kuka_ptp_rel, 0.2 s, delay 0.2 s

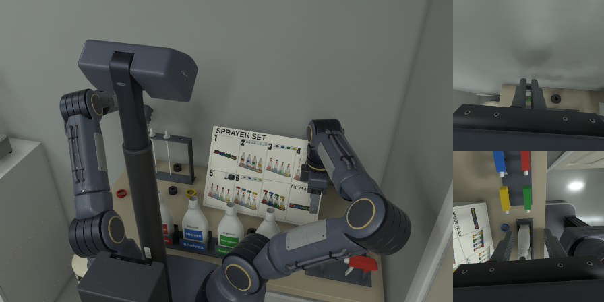R joints -68 -26 -54 113 -40 90 108, 299 -329 1137, 0 0 -100, -100 -4 0, 52. L joints 7 39 -8 69 -5 29 -15, 706 351 1070, 64 -1 -77, -1 -100 0, 8. Torso joints 572. Base. Camera -577 -304 1891, 80 20 -57, 24 -97 -1

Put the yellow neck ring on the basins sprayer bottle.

L: PTP_REL {A1 3.62, A2 0.55, A3 2.06, A4 -2.66, A5 1.10, A6 1.81, A7 -3.35}
L: GRIP(0.0)
